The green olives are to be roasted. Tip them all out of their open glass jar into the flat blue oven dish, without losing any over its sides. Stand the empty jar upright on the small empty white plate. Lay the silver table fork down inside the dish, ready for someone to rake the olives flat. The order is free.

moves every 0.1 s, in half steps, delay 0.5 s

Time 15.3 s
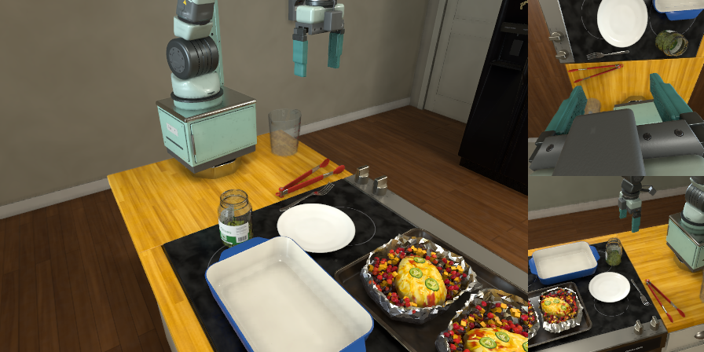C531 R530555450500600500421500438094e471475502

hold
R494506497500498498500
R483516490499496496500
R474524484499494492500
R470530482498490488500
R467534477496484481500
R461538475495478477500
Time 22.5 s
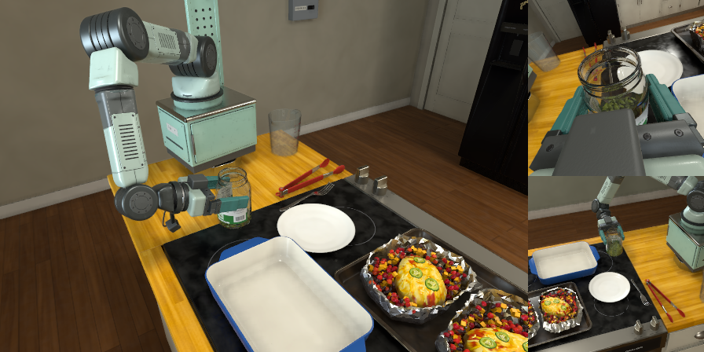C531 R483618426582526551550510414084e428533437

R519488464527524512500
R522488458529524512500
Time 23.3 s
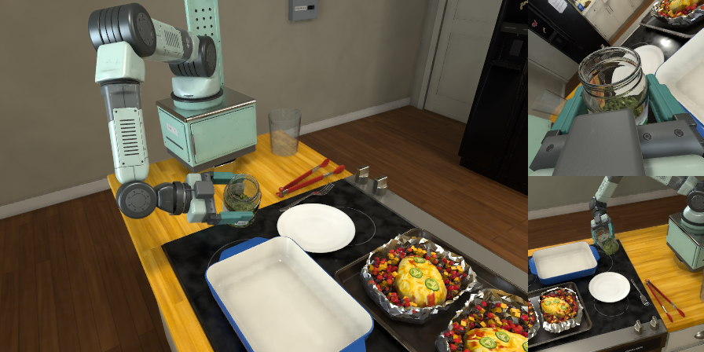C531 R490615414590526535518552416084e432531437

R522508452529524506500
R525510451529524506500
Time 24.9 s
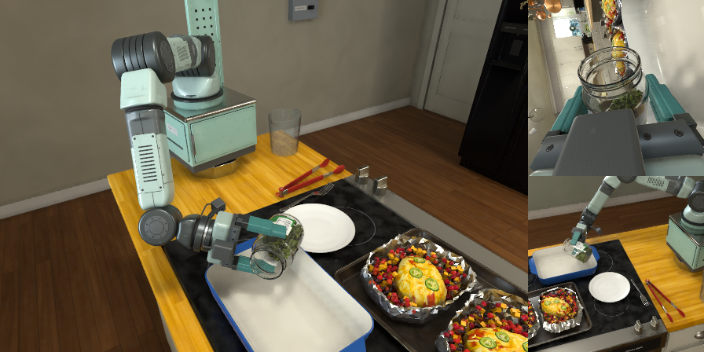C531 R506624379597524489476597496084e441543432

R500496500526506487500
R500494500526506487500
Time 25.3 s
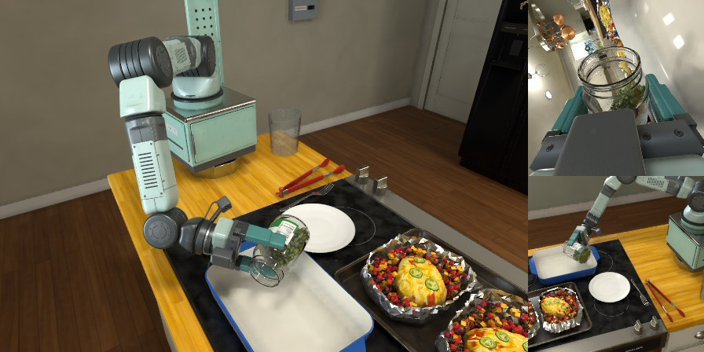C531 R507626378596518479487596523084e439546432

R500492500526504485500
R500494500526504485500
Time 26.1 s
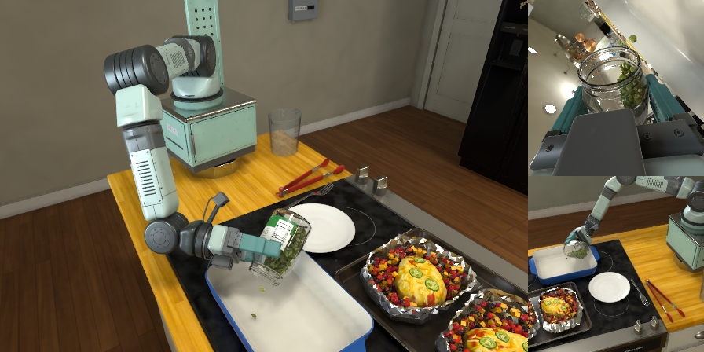C531 R507625378597509478506581559084e436550432

R502488500530500484500
R500488500532500484500
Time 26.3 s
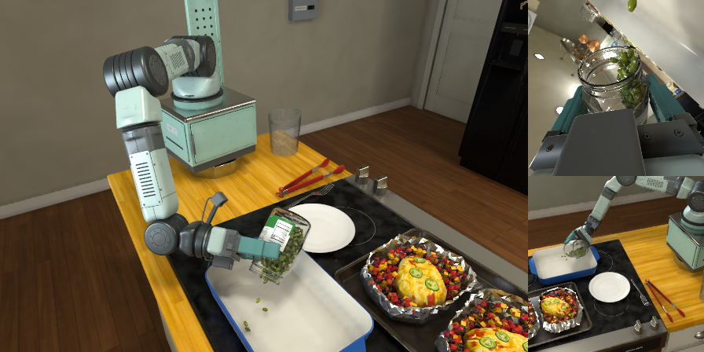C531 R507624378597507478510576565084e436551432

R500486500534500484500
R500488500536498485500
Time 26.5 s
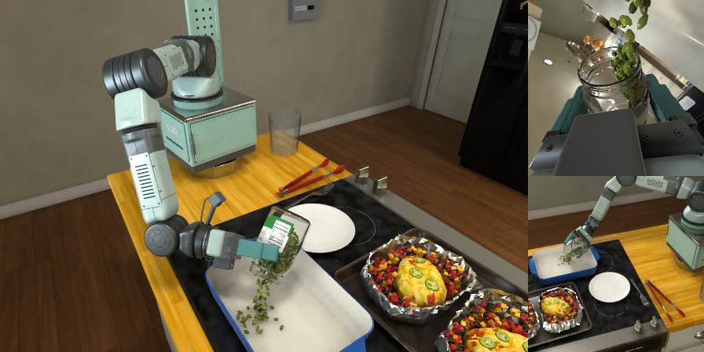C531 R507623378597504477515566574084e436552432

R500492500534498486500
R500494500532498488500
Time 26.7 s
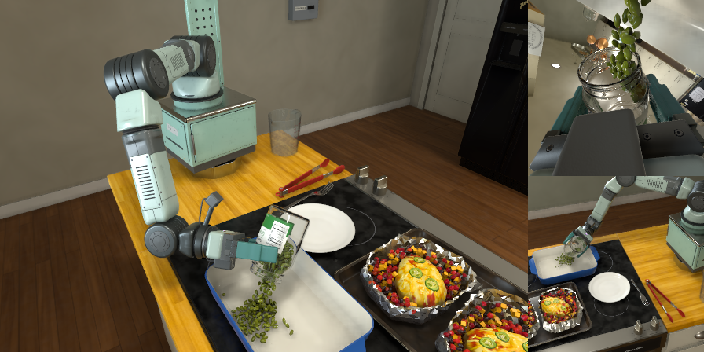C531 R507622378597500478518556581084e436553432

R500496500527500491500
R500498500519500494500
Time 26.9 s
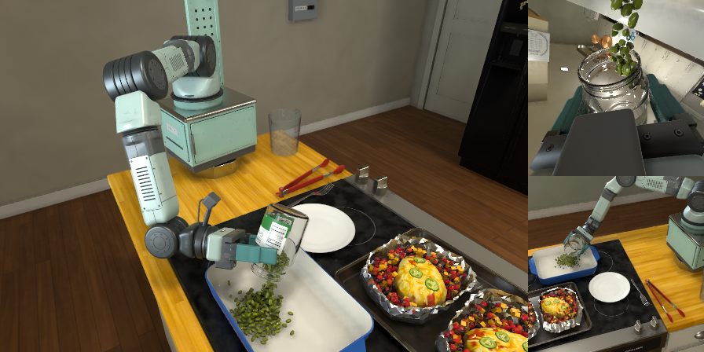C531 R507621378597498478521547586084e435553432

hold
hold
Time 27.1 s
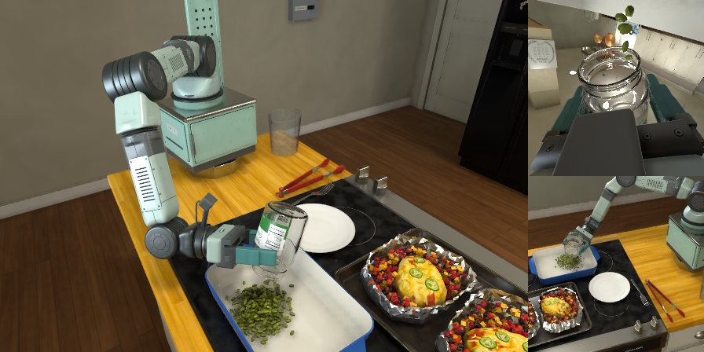C531 R507620378597496478522534592084e435553432

hold
R500498500481500504500
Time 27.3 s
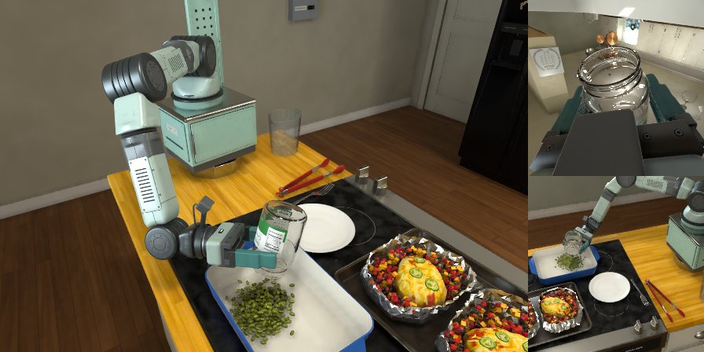C531 R507620378597495478523521595084e435554432

R500498500459502509500
R500500500435504516500
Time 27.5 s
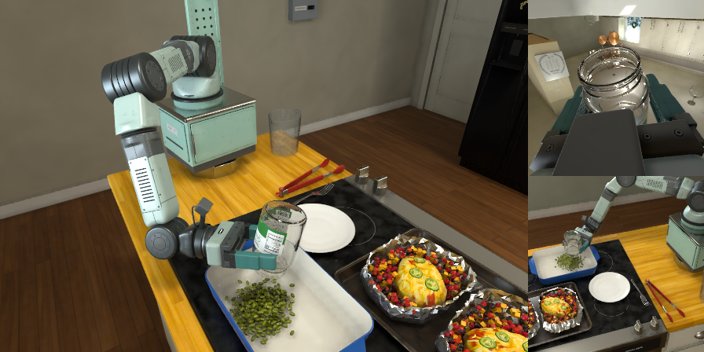C531 R507620378597495477523515596084e434554432

R500498500417506519500
R500498500405506520500
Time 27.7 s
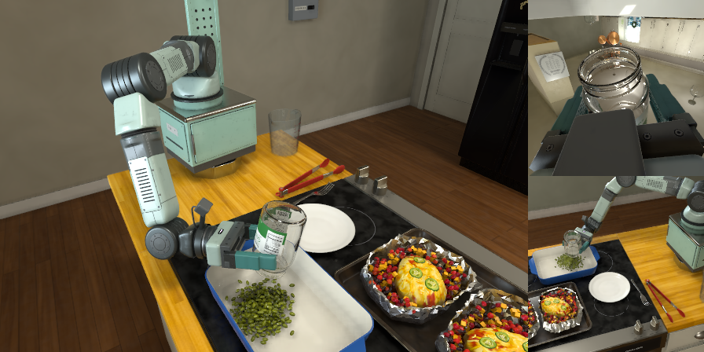C531 R507620378597495477523516596084e434554432

R500498500402504522500
R500498500411504521500
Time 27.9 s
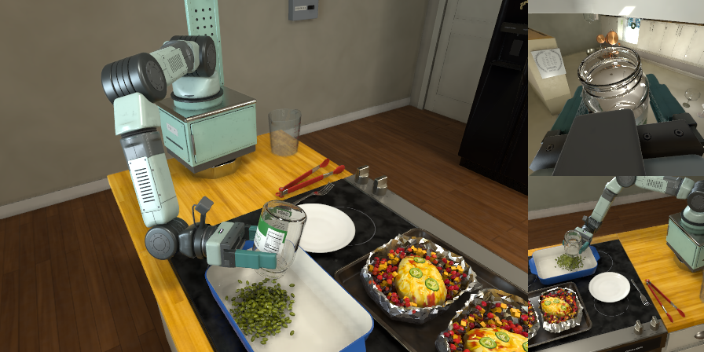C531 R507620378597495478523526594084e434554432

R500498500425504516500
R502498502442498509500e508506499
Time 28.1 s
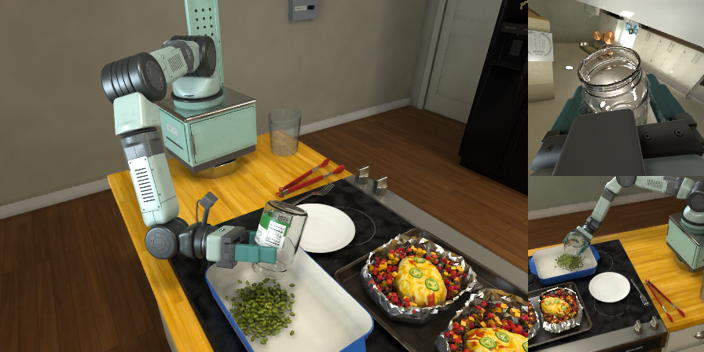C531 R507620378597495478522552583084e434554432

R503494506457492504500
R505492511463488503500
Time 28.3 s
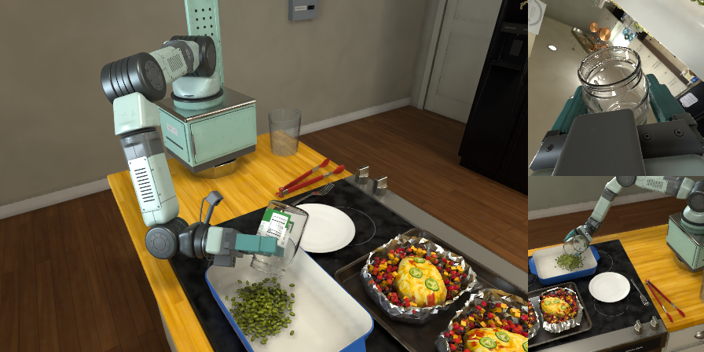C531 R507620378597495478516585550084e434554432

R504490513466488502500
R510488517466490502500
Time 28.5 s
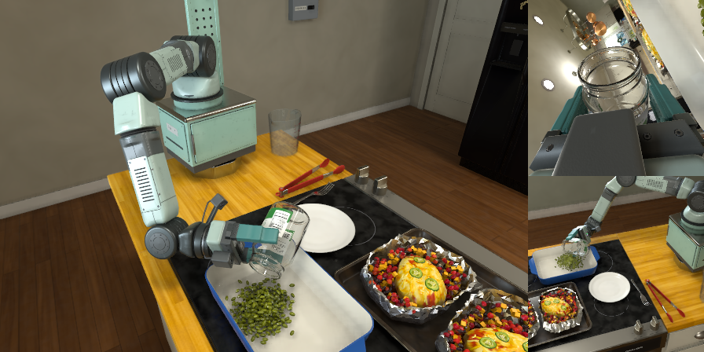C531 R507620378597495478510597523084e434554432

R513486524463490503500
R516482532463488503500
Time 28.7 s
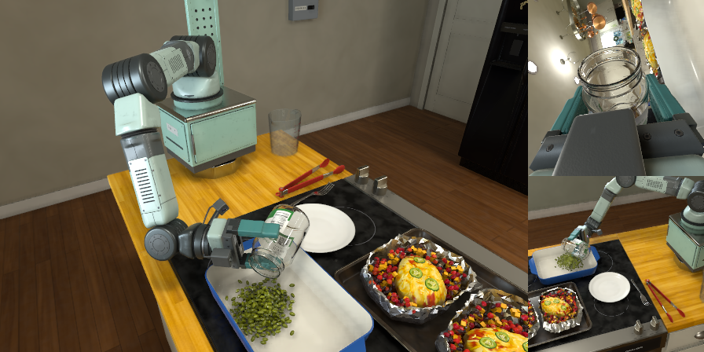C531 R507619378598494482508600506084e435555431

R519482539464488501500
R523482543466488502500
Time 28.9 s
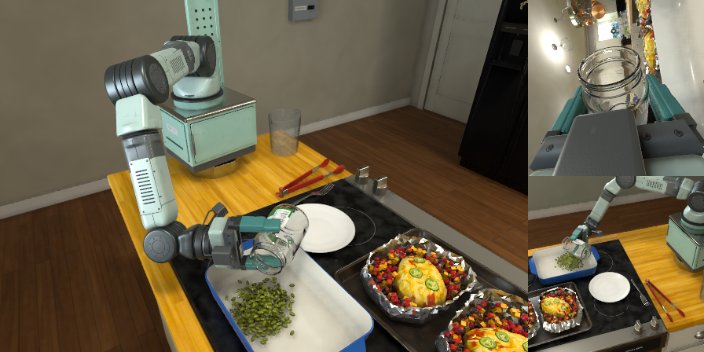C531 R507619379599493486507600497084e436555431

R524484548465488504500
R526486552463488503500
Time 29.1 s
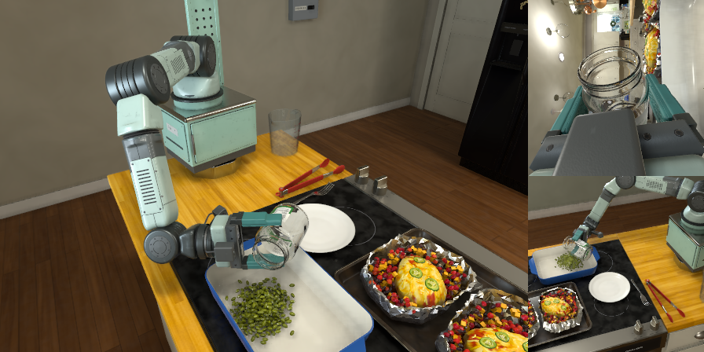C531 R509617382599492491506598483084e436555431

R527490554464488501500
R531492556464488501500
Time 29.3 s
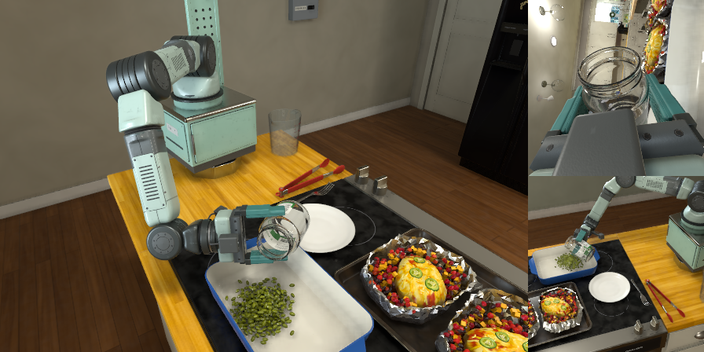C531 R511615387600493497506594466084e437552431

R529496554465488504500
R529498554465488504500e524468505
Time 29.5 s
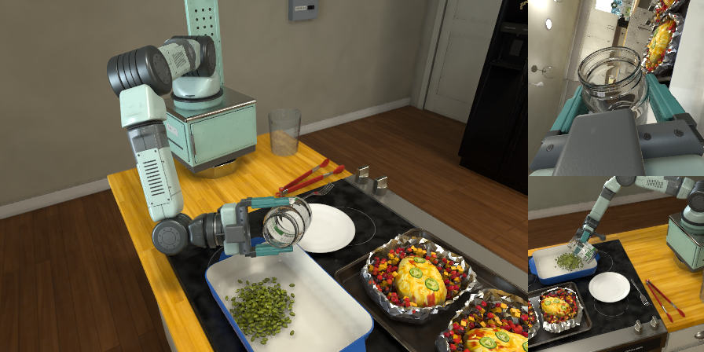C531 R514614392600495503506588454084e439548432

R529500556463488503500
R529504556463488503500
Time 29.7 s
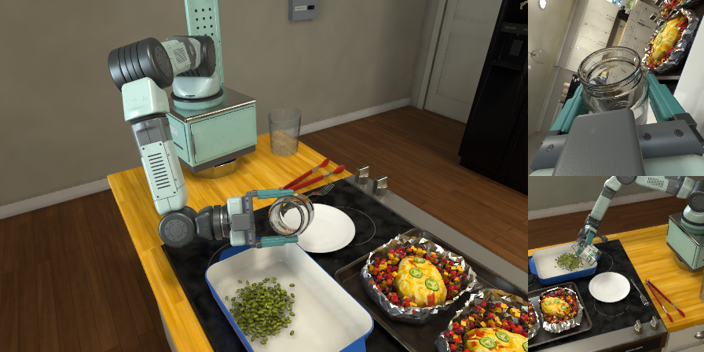C531 R517612398600496508508581442084e440545432

R527510554465488504500
R526512552466488502500
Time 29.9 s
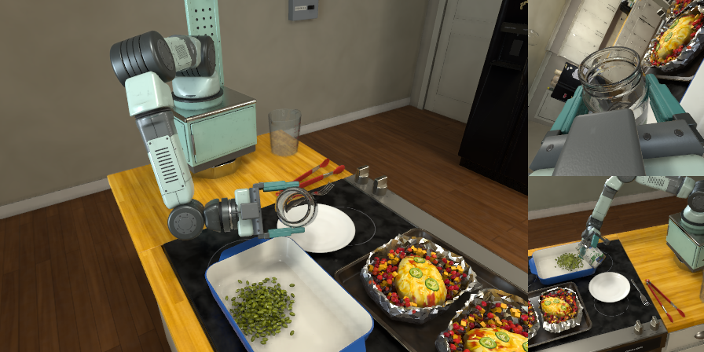C531 R519612402599498511509575434084e441544432

R524516550464488501500
R523522543463490503500
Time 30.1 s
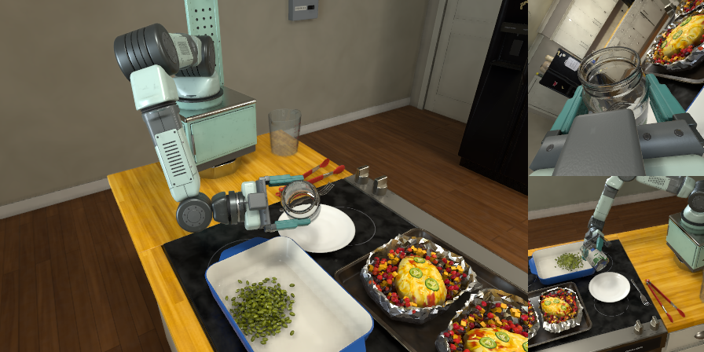C531 R523612410599503517512562423084e444539433

R521526539463488503500
R517530537463488503500
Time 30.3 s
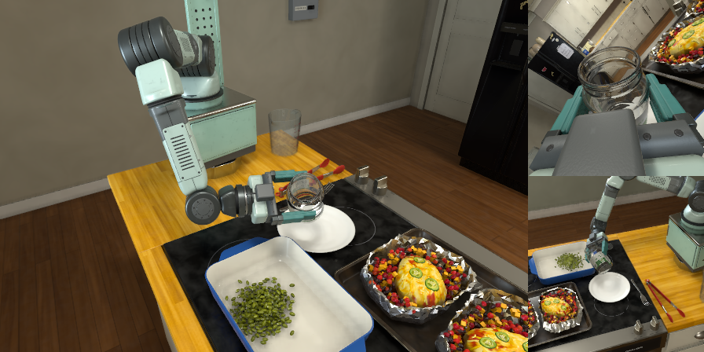C531 R525613414598506520514554417084e445538433

R514534530465490504500
R513538524469490502500
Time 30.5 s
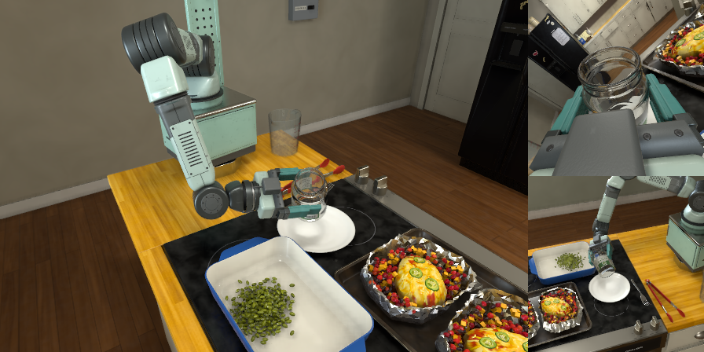C531 R528615420597509523517542411084e447536434

R508538517473490503500
R505536511484494502500
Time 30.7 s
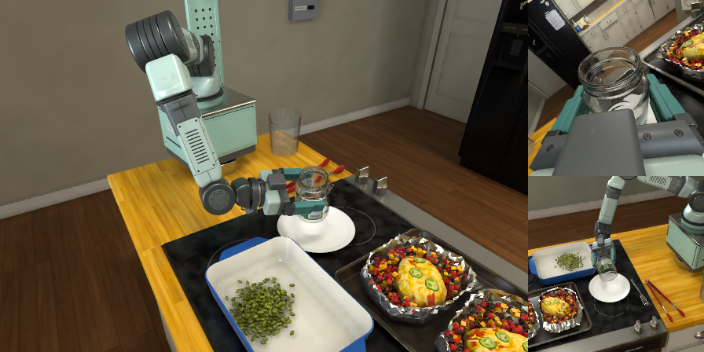C531 R531618425596514525520529407084e449536434

R503532506494498501500
R502526502498500500500
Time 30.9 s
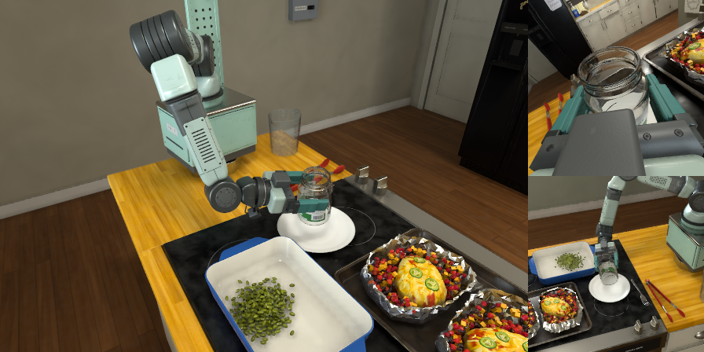C531 R532621428594519527524516404084e451535434

R500520500
hold
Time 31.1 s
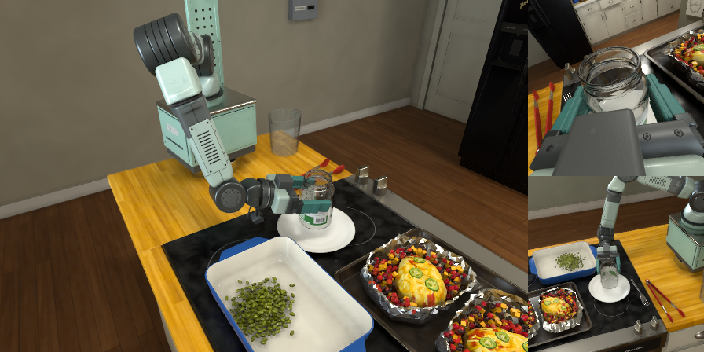C531 R534626431593523528528506404084e453537434

R498502500
hold
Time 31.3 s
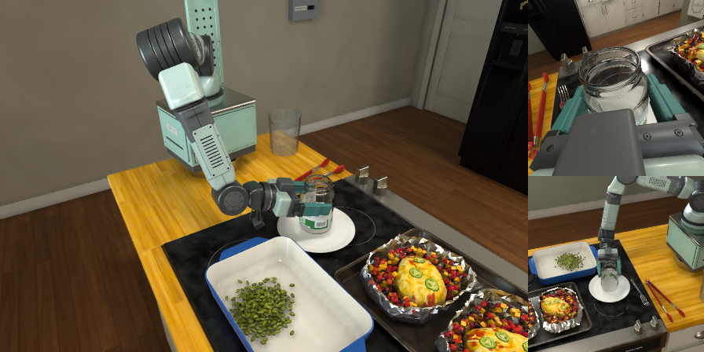C531 R534630432592525529530501404084e454540433

R500500500
R500500500500500500510
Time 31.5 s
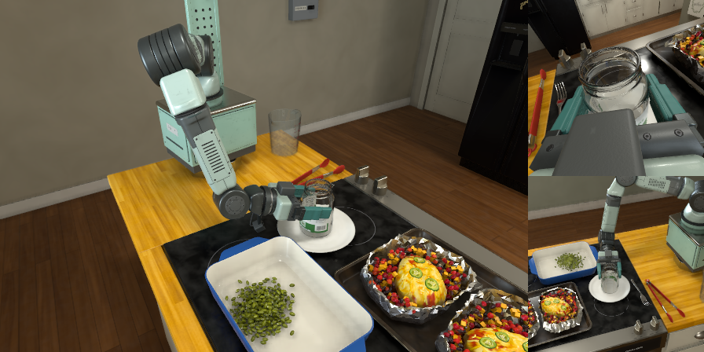C531 R534633432592525528529500404084e454543432

hold
hold
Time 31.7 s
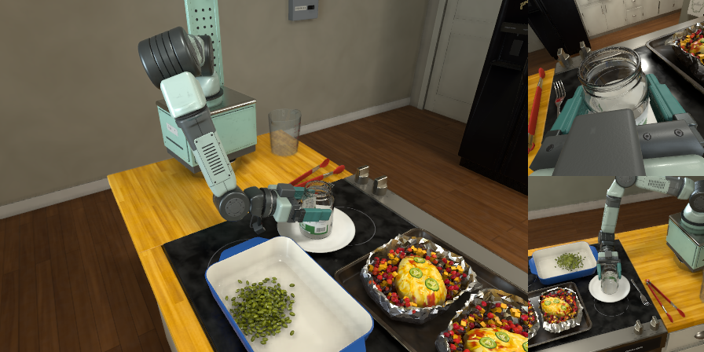C531 R534633432592525528529500404084e454543432

hold
R498502500500500502500
R492500497497500506500
R486500496497500510500e507476507
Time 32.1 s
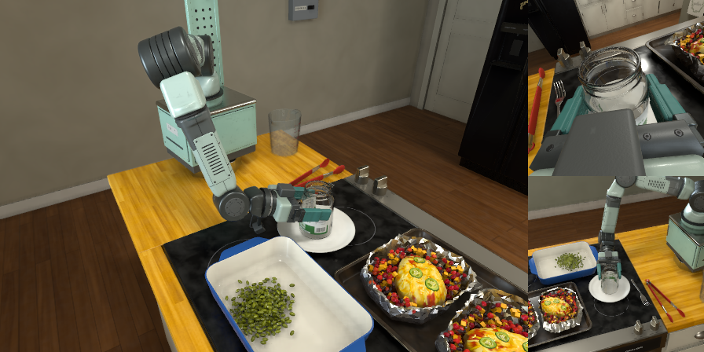C531 R534633432592526528529500404086e454543432

R475500493496500518500e511458511
R463498489492500527500
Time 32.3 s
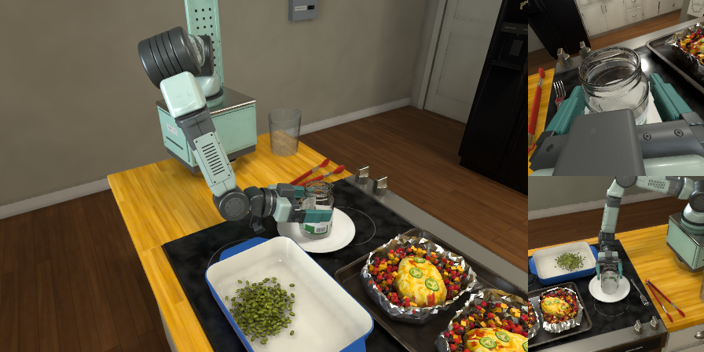C531 R534633432592526528529500404094e454543432

R449498487490500531500
R444498495490498529460
